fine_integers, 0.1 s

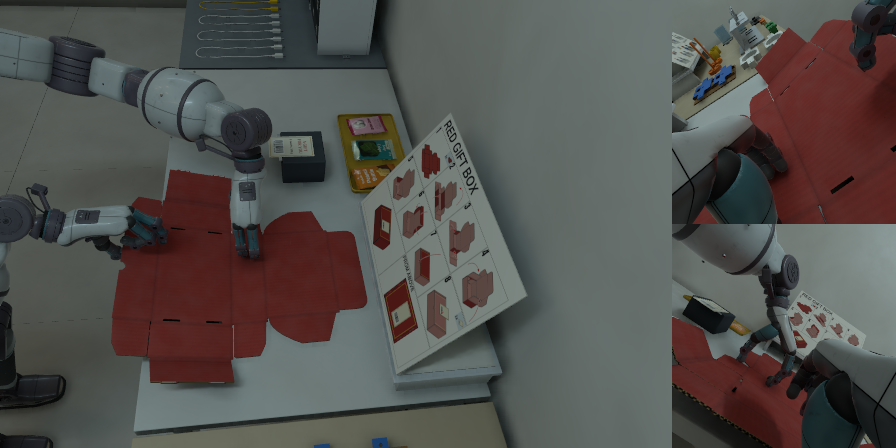R 564 37 74, 47 0 -88, 88 2 47, 40, tips 22 16 145, 22 99 146, 8 54 93. L 769 97 28, -1 11 -99, -5 99 11, 76, tips 21 -9 153, 30 -105 154, 6 -106 154. Base. Camera 816 -627 953, 14 62 -77, 99 -13 8
56368,3694,7433,19280,19725,4820,4023,2181,1622,14533,2193,9941,14629,842,5430,9327,76946,9699,2816,806,-31246,-1778,7585,2149,-935,15305,2982,-10498,15441,586,-10623,15409,0,0,0

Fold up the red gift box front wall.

58559,3693,11666,19726,20216,4022,3926,2181,1645,14517,2141,9963,14622,842,5504,9282,76913,9887,1876,799,-31216,-2182,7747,2083,-876,15303,2984,-10740,15442,595,-10681,15431,10,7,2
